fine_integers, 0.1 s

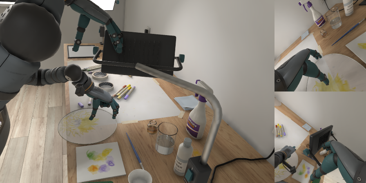R 377 65 1108, 0 0 -100, 100 0 0, 96, tips 15 -12 123, 21 106 124, 4 106 125, -13 107 122, -28 104 102. L 414 184 777, 1 -1 -100, -100 3 -1, 80, tips 15 2 125, 24 -91 126, 6 -95 125, -10 -40 66, -22 -39 60. Camera 298 -516 1292, 30 82 -48, 95 -30 8
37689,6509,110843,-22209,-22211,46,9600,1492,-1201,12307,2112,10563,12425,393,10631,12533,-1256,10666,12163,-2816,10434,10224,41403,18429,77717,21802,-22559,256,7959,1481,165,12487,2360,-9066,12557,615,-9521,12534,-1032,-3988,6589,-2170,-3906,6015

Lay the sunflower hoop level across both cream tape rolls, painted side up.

37697,6503,110832,-22215,-22211,19,9600,1492,-1200,12307,2112,10562,12425,393,10631,12533,-1256,10666,12164,-2816,10434,10224,41206,18312,78069,20498,-24012,1232,6413,1504,-262,12483,2359,-7901,12554,615,-8317,12535,-1040,-3999,6570,-2149,-3898,5997
